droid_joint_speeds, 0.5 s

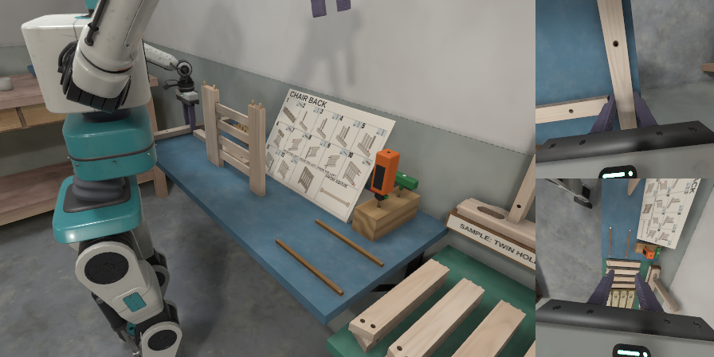R joints 152 41 -118 72 -64 114 -79, 447 -350 540, 17 -14 -98, 96 23 13, 48. L joints 76 92 -102 96 -92 64 -160, 330 547 23, 0 0 -100, -25 97 0, 38. Torso joints 398. Base. Camera 97 -910 563, 34 81 -49, 92 -38 1

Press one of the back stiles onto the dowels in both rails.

[0.00, 0.00, 0.00, 0.00, 0.00, 0.00, 0.00, 0.63, 0.22, -0.02, 0.40, 0.10, 0.21, 0.65, 0.32, 0.78, 0.000, 0.000, 0.000, 0.000]
